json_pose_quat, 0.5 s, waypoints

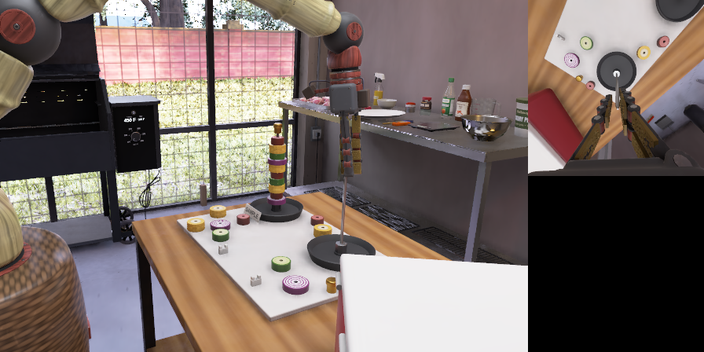R 750 -129 233, 7 -10 -99, 79 61 0, 15. Camera 117 -834 487, 49 82 -29, 86 -51 1
{"arm": {"position": [0.750, -0.129, 0.233], "rotation": [0.052, 0.441, 0.895, -0.028], "gripper": 0.015}}

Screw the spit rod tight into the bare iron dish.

{"arm": {"position": [0.755, -0.124, 0.233], "rotation": [0.062, -0.107, 0.992, 0.009]}}
